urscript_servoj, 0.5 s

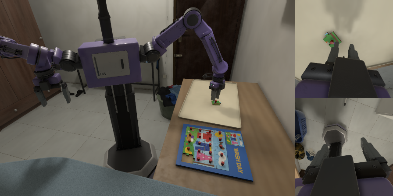R joints 155 63 42 127 86 104 -161, 381 -248 295, 0 0 -100, 0 -100 0, 94. L joints 155 41 -64 106 22 -32 -48, 198 637 74, 0 0 -100, 45 -89 0, 30. Torso joints 752. Base. Camera 1068 89 649, -86 9 -50, 15 99 -7
servoj([2.7087, 1.0957, 0.7287, 2.2239, 1.4926, 1.8065, -2.8043]) # right
rq_move(0) # right
servoj([2.7116, 0.7155, -1.1125, 1.8557, 0.3902, -0.5638, -0.8377]) # left
rq_move(174) # left
set_torso([0.752])
set_base([0.000, 0.000, 0.0000])

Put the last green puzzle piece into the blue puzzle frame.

servoj([2.7094, 1.0964, 0.7274, 2.2239, 1.4910, 1.8071, -2.8053]) # right
servoj([2.6971, 0.8360, -1.1750, 1.7433, 0.4409, -0.5794, -0.7781]) # left
set_base([0.000, 0.000, 0.0002])
